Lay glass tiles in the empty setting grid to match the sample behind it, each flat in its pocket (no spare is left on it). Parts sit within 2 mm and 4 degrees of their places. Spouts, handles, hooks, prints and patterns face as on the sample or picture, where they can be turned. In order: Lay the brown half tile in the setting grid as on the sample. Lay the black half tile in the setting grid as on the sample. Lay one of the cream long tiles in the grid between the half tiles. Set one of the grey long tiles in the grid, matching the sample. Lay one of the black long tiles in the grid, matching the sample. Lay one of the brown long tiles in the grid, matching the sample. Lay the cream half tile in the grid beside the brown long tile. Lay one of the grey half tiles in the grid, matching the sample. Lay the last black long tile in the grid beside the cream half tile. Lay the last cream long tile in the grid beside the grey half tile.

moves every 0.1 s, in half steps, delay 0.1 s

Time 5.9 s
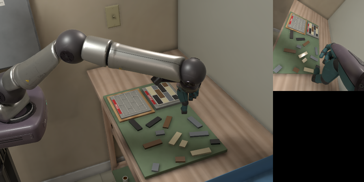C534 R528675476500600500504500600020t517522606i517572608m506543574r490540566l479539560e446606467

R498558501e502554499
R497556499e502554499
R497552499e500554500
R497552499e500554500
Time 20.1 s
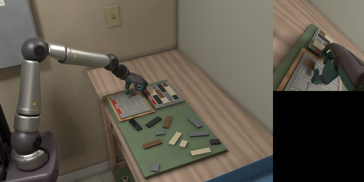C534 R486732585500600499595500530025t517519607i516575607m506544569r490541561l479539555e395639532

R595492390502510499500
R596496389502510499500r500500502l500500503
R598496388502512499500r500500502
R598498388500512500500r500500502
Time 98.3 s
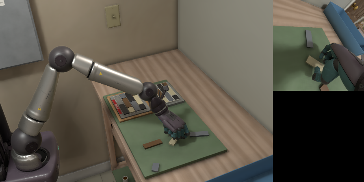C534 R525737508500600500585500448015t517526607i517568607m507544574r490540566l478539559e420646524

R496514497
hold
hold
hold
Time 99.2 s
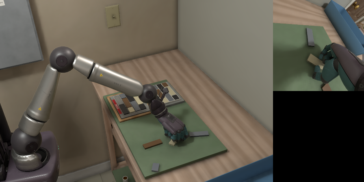C534 R525739507500600500585500448011t517529607i518565608m507544574r490540566l478539559e421647525

Rt500500499i500498499m500500499r500500499
Rt500502498i500496498m500500497r500500497l501501498
R499498498
R499490498t501504499i501495499m500500497r500500497l501500497
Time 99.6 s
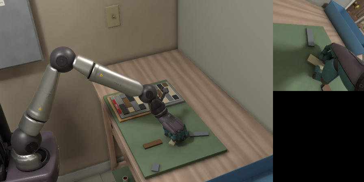C534 R525739507500600500585500448011t517528606i518564607m507544572r490540564l479539558e421647525

R498480501500498500500t500505498m500500497r500500497l500500498
R489464509500492500500i501494498m500500497l500500498
R479454521499484498500t500507497i501493497m500500497r500500497l500500498
R461452540499476498500m500500497l500501498
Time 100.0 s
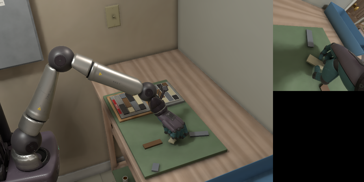C534 R524735509500600500587500451010t517529607i518564608m507544568r490540561l479540555e418644523

R444456561498470497500m500500497r500501497l500501498
R427468579498468497500
R416478592499468498500m500500497r500501498l500501498
R409488601501468497500
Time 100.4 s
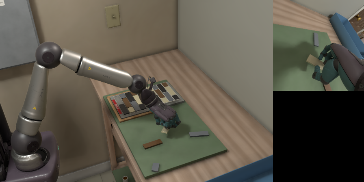C534 R516730518502600499593498464010t518529607i518564608m507544565r490541558l478541553e410640521

R408494602501468497500
R406496602501468497500m500501499r499501499l500501499
R406498602499468498500
R406498602501468497500
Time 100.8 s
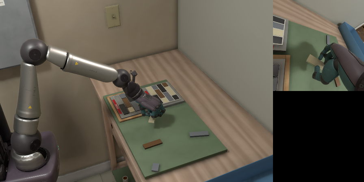C534 R499728537504600499598496483011t518529607i518564608m507545563r490542556l478542551e395634520

R406500602501468497500
R406498602501468497500
R406498602501468497500
R406498602501468497500
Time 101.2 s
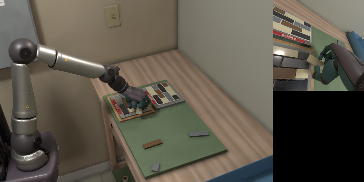C534 R485729554506600500600494501011t518529607i518564608m507545563r490542556l478542551e387632518

R408500602501468497500
R410502598501468497500
R415504590501468497500
R430510576501468497500
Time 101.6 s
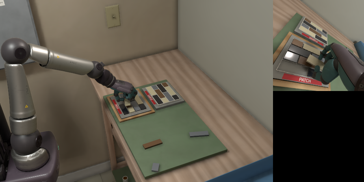C534 R471729571507600501598492518011t518529607i518564608m507545563r490542556l478542551e381631516

R445516558503470496500
R463520536502476499500
R477520520502482499500
R489512509
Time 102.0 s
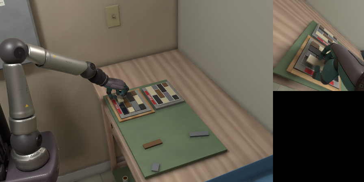C534 R464732578508600503595491531011t518529607i518564608m507545563r490542556l478542551e380631517

hold
hold
R499500498
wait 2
R500502496504498500500
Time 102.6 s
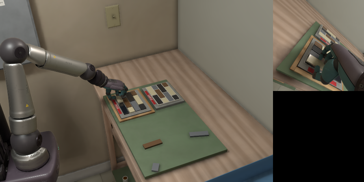C534 R463733579508600503594491534011t518529607i518564608m507545563r490542556l478542551e381632518

R500506496507496501500
R500508496
R500508496
R499506498
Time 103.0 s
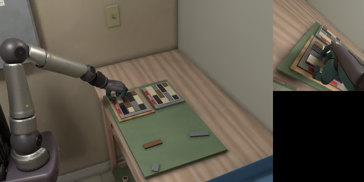C534 R463734579508599506593490535011t518529607i518564608m507545563r490542556l478542551e381632517

R497506499
R497506499
hold
R499502498
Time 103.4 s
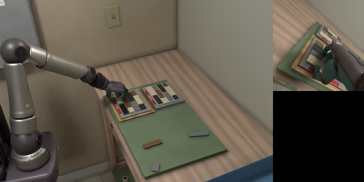C534 R463735579508599507593490536011t518529607i518564608m507545563r490542556l478542551e381632519

hold
hold
hold
Rt500503499i501496499
R501496497t501500500i500499500
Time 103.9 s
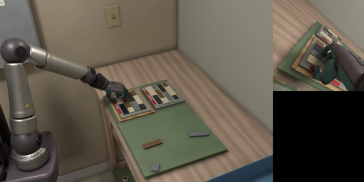C534 R463736579508599507593490536011t518529607i518564608m507545563r490542556l478542551e381632519

R500484496t500498500i500502500
R500470496t499495501i499505499
R500444484499500503500t499494501i499507500m500499503r500500502l500499501
R500424470497500504500t499496500i499505500m500499507l501497503
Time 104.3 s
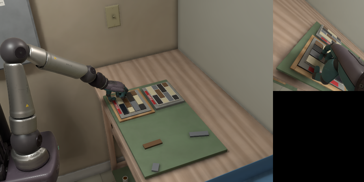C534 R463734579508599507593490535014t518527607i518566608m507545563r490542556l478542551e381631517

R503406443497500506500t500498499m500498507r500499506l500499503
R504400420495500507500t500500499m500499507r500499504l501498505
R505404401495500507500m500500505
R505416394492500507500r500500502l501499504
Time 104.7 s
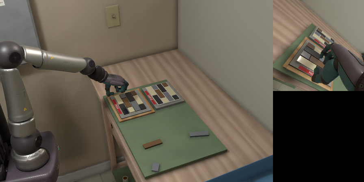C534 R464721572505600505593493535019t517522607i517571608m507543570r490541561l478540555e380629503

R504434404494500506500r500500502l500500502
R503454423494500506500r500500502l500500502
R503472448496500505500m500500501r500500502
R501484470496500505500r500500502
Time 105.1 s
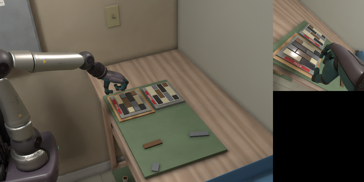C534 R465709556502600502594497535019t517523607i517571608m507543573r490541564l478539559e376628488

hold
R501496493r500499501
hold
hold
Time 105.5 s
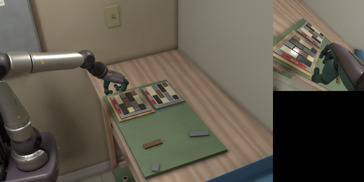C534 R465707553500600500594500535019t517523607i517571608m507543574r490541566l478539559e375628486

hold
hold
hold
hold
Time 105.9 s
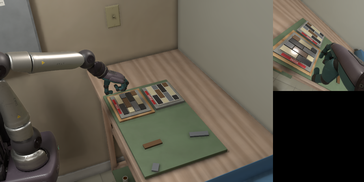C534 R465707553500600500594500535019t517523607i517571608m507543574r490540566l478539559e375628486

hold
hold
hold
hold
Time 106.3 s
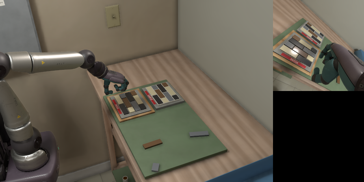C534 R465707553500600500594500535019t517523607i517571608m507543574r490540566l478539559e375628486

done
